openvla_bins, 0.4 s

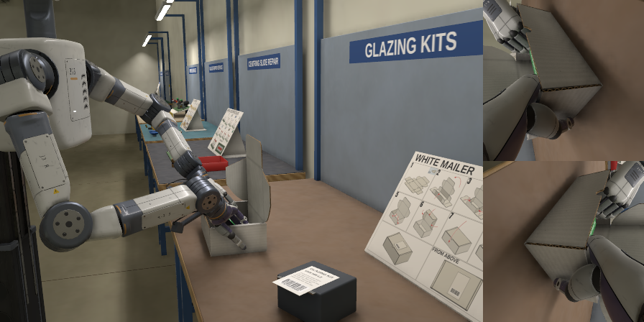R -2 228 1254, 63 75 18, -17 -10 98, 4, tips 15 36 124, 21 54 125, 5 55 124, -12 54 121, -27 53 109. L -48 188 1478, 58 73 36, -26 -25 93, 9, tips 15 -35 125, 21 -58 126, 4 -59 126, -12 -60 122, -28 -61 109. Base. Camera 480, -3 -98 -18

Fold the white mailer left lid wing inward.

128 128 128 128 128 128 1 128 128 128 128 128 128 128 128 128 128 128 128 128 128 128 128 128 128 128 128 128 0 130 108 118 127 137 123 129 132 125 128 133 127 129 131 128 128 128 128
